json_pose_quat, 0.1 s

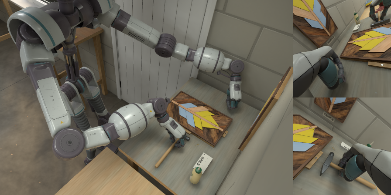R 676 -71 882, 8 -2 -100, 97 -22 9, 6, tips 21 44 153, 34 70 154, 9 72 153. L 877 320 887, 4 -10 -99, -52 85 -10, 0, tips 24 -49 132, 28 -64 135, 9 -55 81. Base. Camera 804 -719 1897, -30 62 -73, 89 46 3
{"right": {"position": [0.676, -0.071, 0.882], "rotation": [0.035, 0.781, 0.623, 0.026], "gripper": 0.006, "thumb": [0.021, 0.044, 0.153], "index": [0.034, 0.070, 0.154], "middle": [0.009, 0.072, 0.153]}, "left": {"position": [0.877, 0.320, 0.887], "rotation": [0.007, -0.272, 0.961, -0.052], "gripper": 0.000, "thumb": [0.024, -0.049, 0.132], "index": [0.028, -0.064, 0.135], "middle": [0.009, -0.055, 0.081]}, "base": [0.000, 0.000, 0.000]}

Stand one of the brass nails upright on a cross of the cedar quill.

{"right": {"position": [0.676, -0.071, 0.883], "gripper": 0.000, "thumb": [0.025, 0.078, 0.137], "index": [0.030, 0.052, 0.147], "middle": [0.008, 0.057, 0.146]}, "left": {"position": [0.876, 0.318, 0.888], "rotation": [0.003, -0.276, 0.959, -0.056], "thumb": [0.025, -0.051, 0.131], "index": [0.029, -0.062, 0.134]}}
